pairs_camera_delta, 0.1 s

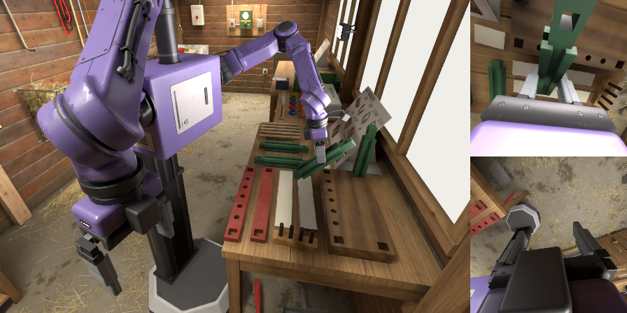R -139 142 362, 2 85 53, -48 47 -74, 94. L 303 -1 875, 25 84 47, -19 52 -83, 39. Base. Camera 638, -2 -85 -53

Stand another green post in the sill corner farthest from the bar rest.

R: position x=+0 y=+0 z=+0 rotation rx=+0.1 ry=+0.0 rz=+0.0 | L: position x=+25 y=+33 z=-82 rotation rx=-3.7 ry=+8.8 rz=-13.1 grip=-10 | base forward=+0 left=+0 turn_left=+0.0
